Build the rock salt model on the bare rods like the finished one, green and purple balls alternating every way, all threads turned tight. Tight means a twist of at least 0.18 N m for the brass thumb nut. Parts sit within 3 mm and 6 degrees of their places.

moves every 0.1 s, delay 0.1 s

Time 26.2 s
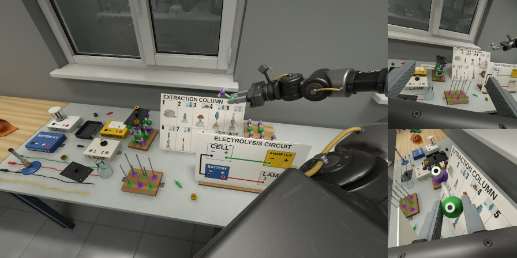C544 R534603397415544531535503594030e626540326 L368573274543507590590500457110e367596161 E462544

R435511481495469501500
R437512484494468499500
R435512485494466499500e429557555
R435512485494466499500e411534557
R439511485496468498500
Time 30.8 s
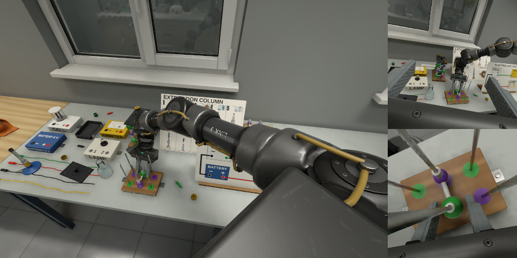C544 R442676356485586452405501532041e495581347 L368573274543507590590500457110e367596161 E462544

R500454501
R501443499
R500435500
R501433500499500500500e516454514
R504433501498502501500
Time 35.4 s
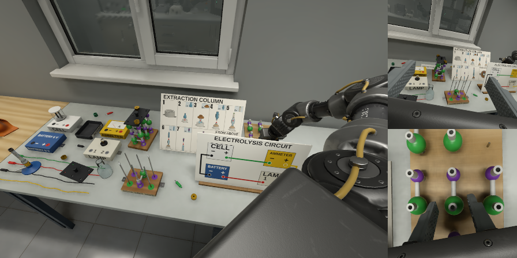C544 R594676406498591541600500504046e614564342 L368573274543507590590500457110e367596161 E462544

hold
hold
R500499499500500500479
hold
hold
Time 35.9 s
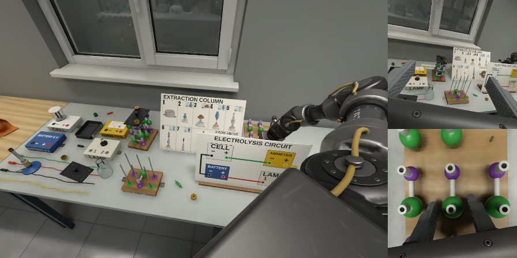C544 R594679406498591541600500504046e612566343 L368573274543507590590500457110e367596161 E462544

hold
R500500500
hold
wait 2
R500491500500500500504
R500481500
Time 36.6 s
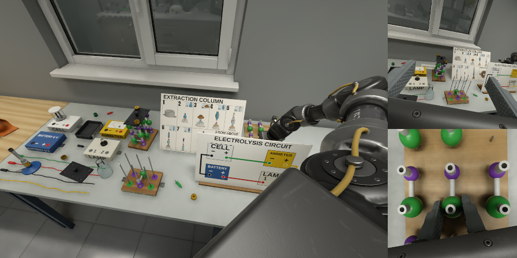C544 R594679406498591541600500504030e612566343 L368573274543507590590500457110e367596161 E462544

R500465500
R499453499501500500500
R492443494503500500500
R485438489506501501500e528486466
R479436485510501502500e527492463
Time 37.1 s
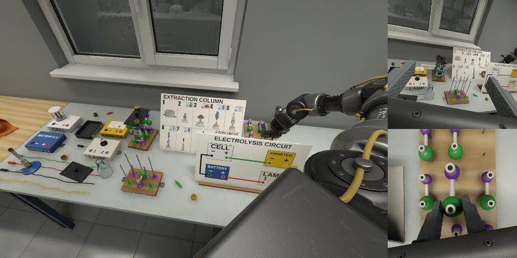C544 R593661405498591542600500504030e621559335 L368573274543507590590500457110e367596161 E462544

R476436483512499502500
R474437483513496503500
R471439484513494504500
R464443485514490506500e515501473
R455449486513487507500e508505481
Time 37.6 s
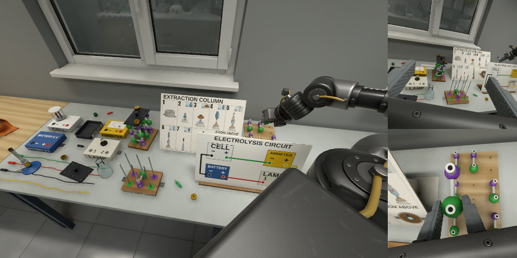C544 R581629397493580559600503508030e632555318 L368573274543507590590500457110e367596161 E462544

R445459487512484508500
R438469489511482510500
R433482490509482510500
R430489492508483511500
R429496492506486510500
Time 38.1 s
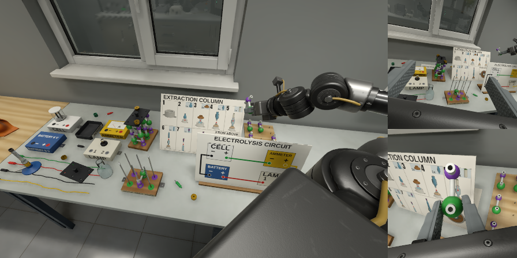C544 R550610391462562568591514538030e633558317 L368573274543507590590500457110e367596161 E462544

R429499493504488509500
R430500493501490507500
R430500491499492506500
R430500489497496503500
R431501487495499501500e437491559
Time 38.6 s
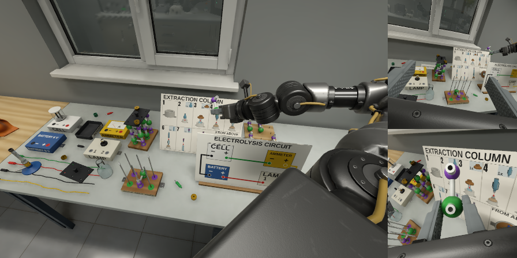C544 R515609387443554562581524554030e615557341 L368573274543507590590500457110e367596161 E462544

R432503483493502499500
R435505480492504497500
R439507477491506494500
R444508477490508493500
R446511473489511492500
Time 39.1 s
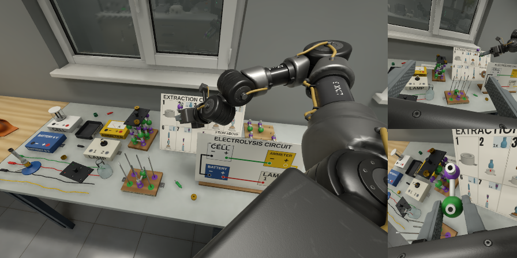C544 R485611378447562557583527548030e579548363 L368573274543507590590500457110e367596161 E462544

R447514470489514491500e370461495
R447517467488515489500e375462477
R446520466487515487500e387469463
R445522466487515486500e403485458
R445524467488514486500e415504457
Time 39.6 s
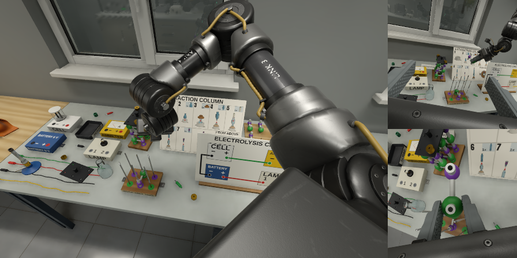C544 R458619364471580552595519523030e517530359 L368573274543507590590500457110e367596161 E462544

R446523469490511487500e428517458
R447523472492507490500e439524459
R457521479495504493500
R472518488497502497500
R488511496
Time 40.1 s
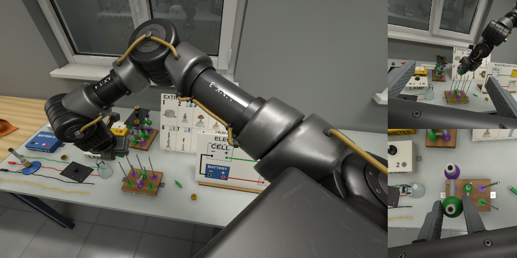C544 R432631350498591541600500504030e482537338 L368573274543507590590500457110e367596161 E462544

R497505500
hold
hold
hold
R500504500501500500500
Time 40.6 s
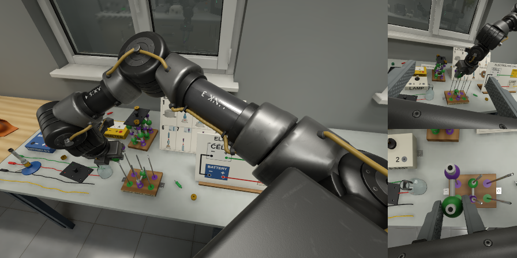C544 R428634348498592540600500504030e479540336 L368573274543507590590500457110e367596161 E462544

R500509501
R501513501501499500500
R501514501
R500519501
R500526500
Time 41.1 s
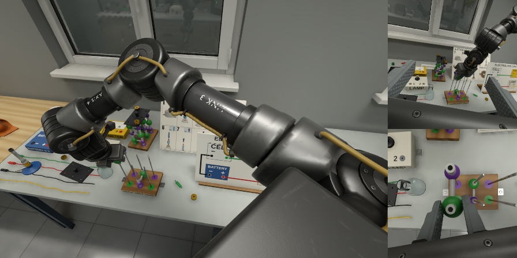C544 R428638349498591541600500505030e478543336 L368573274543507590590500457110e367596161 E462544

R500537500504500500500
R500543501507500501500
R500546500508500501500
R500546500507500501500e491544486
R500545500505500501500e499548491
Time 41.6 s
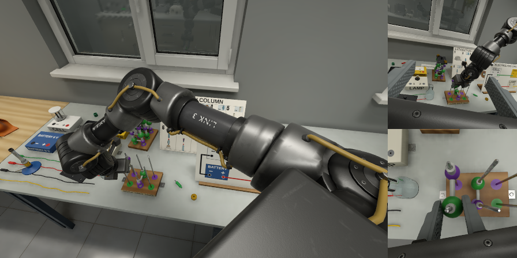C544 R428657349498588548600500505030e474558332 L368573274543507590590500457110e367596161 E462544

R500544500e503547493
R500537500e504538494
R500527500500500500511e506529496
R500514500
hold
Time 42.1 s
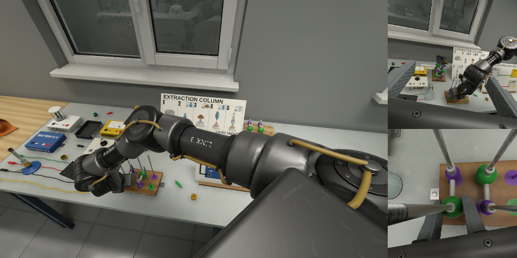C544 R428676349497586552600500505030e475578328 L368573274543507590590500457110e367596161 E462544

hold
hold
hold
R500487500
R500472500
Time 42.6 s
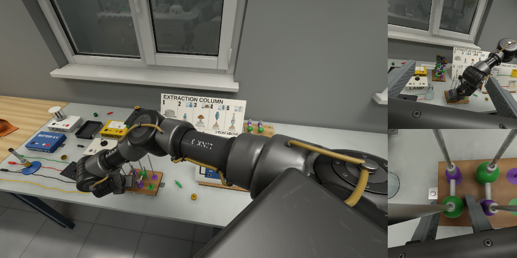C544 R428676349498586552600500504041e475579328 L368573274543507590590500457110e367596161 E462544

R500454500
R501443500e501456514
R500436500e498441508
R501434501e498433503 Le500497499
R506435503501499500500e504429502
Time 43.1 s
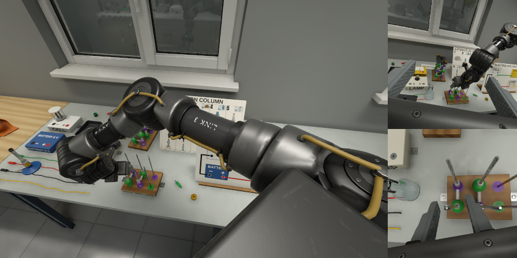C544 R428649349497586552600501505041e475556333 L368574274543507590590500457110e367597161 E462544

R514439507502497501505e514434507
R529449517505494504500e529446520
R543460526508492507500e542456530
R552469531509490508500
R553472532510489509500
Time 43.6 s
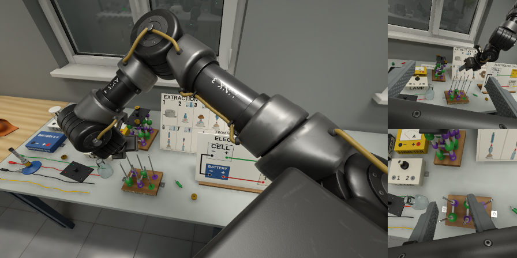C544 R443624358483579559598508517046e491529344 L368573274543507590590500457110e367596161 E462544

R554474531510490509500
R554476531510491508500
R554480531508492506500e571490528
R556484533506494504500e582499527
R557488533504498502500e594513526
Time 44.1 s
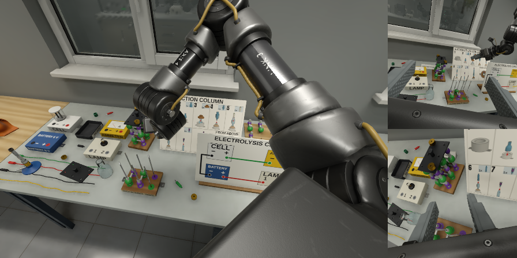C544 R471613374464566566593517533046e526523360 L368573274543507590590500457110e367596161 E462544

R558492533502500500500e604528520
R558493533e609534508
R559492534501501498500e607532495
R559490532e601529482
R558488531500499499500e593527472
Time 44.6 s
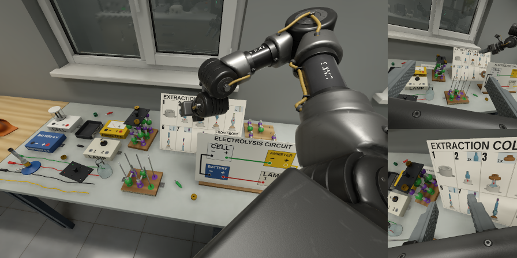C544 R500608390466565568593515533046e578537361 L368573273543507590590500457110e367596161 E462544

R558488531e586527463
R558488531
R558491531501499500500
R558492532500499500500
R559493532500499499500
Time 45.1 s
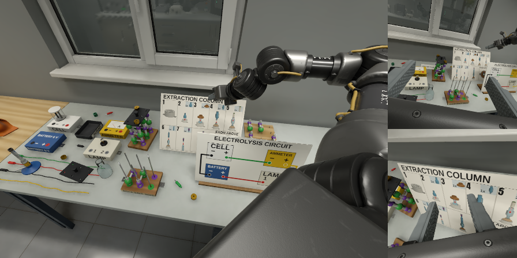C544 R526603405465566567593515535046e609548346 L368573274543507590590500457110e367596161 E462544

R559495532499499499500
R559498532498499498500
R559501532497500497500
R558506531496500495500
R556513530495499494500
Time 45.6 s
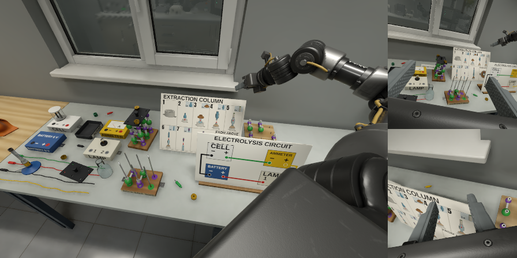C544 R556602421466569564593513535046e622557333 L368573274543507590590500457110e367596161 E462544

R552526527492498491500
R545538524490498488500
R535550519489497487500
R526558515491497488500e474492525
R517564509494498492500e478498520
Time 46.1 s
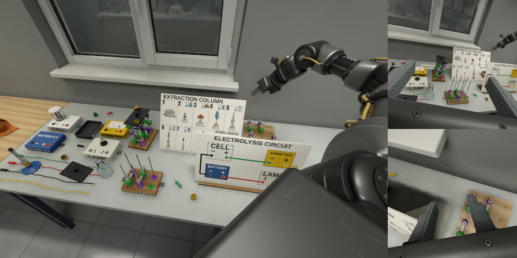C544 R579620433476583550592504538046e617554339 L368573274543507590590500457110e367596161 E462544

R509566504e483505517
R504567501e482512516
R501567499
R499563499
R498558498e480530512
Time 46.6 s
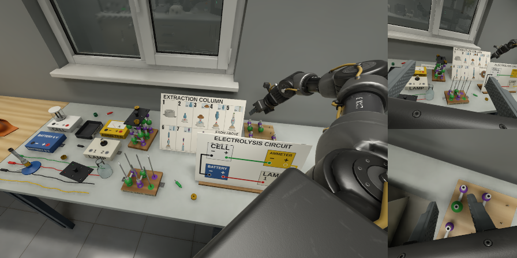C544 R583652435480586547592500540046e606558348 L368573274543507590590500457110e367596161 E462544

R498544498e485529508
R498530498e489520504
R498514499
hold
hold
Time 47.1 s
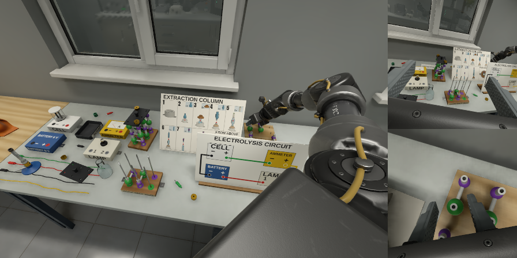C544 R583669435479586547592500539046e599569352 L368573274543507590590500457110e367596161 E462544

hold
hold
R500511500
R500522500
R500528499
R500524500
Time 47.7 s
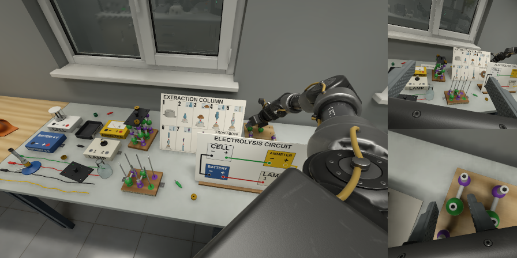C544 R583674435480586547592500539046e596574354 L368573274543507590590500457110e367596161 E462544

R500514500
hold
R499499499
R499499499500500499479
R500500500
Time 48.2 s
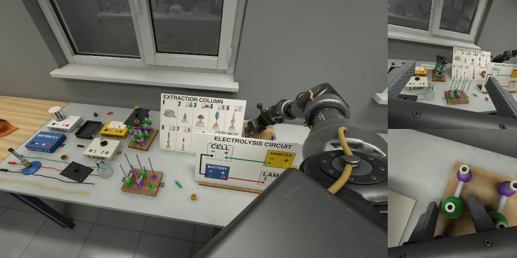C544 R583679435479586547592500539046e594577354 L368573274543507590590500457110e367596161 E462544

hold
hold
hold
hold
R500492500500500500504
R500482500
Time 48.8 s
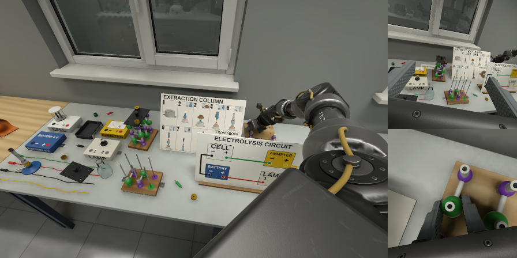C544 R583678434480586547592500539030e594576354 L368573274543507590590500457110e367596161 E462544

R500467500
R500455500
R500443500
R500436500
R500433500
